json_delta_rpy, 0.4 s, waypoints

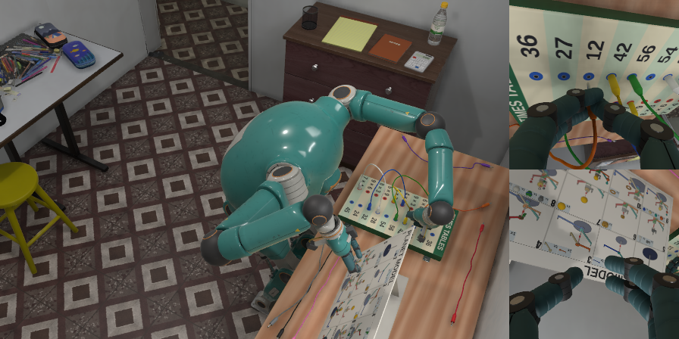R 368 -396 1079, 46 21 -87, -49 87 -5, 22, tips 0 -20 145, 12 19 146, -12 19 146. L 470 24 846, -23 49 -84, -97 -13 19, 0, tips 0 5 143, 12 1 145, -12 -12 147. Base. Camera 488 -1174 2193, -33 61 -72, 88 48 0

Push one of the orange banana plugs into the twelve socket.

{"right": {"position": {"x": 0.0, "y": -0.5, "z": -0.2}, "thumb": {"thumb_x": 0.0, "thumb_y": 0.7, "thumb_z": 0.1}, "index": {"index_x": 0.0, "index_y": 0.1, "index_z": 0.0}, "middle": {"middle_x": 0.0, "middle_y": 0.7, "middle_z": 0.5}}, "left": {"position": {"x": -0.5, "y": 0.9, "z": -1.0}, "rotation": {"roll": -0.1, "pitch": 0.1, "yaw": 0.1}, "thumb": {"thumb_x": 0.0, "thumb_y": -5.0, "thumb_z": -2.0}, "index": {"index_x": 0.0, "index_y": 4.0, "index_z": -2.0}, "middle": {"middle_x": 0.0, "middle_y": 10.0, "middle_z": -4.0}}, "base": {"forward": -0.1, "left": 0.1, "turn_left": 0.0}}
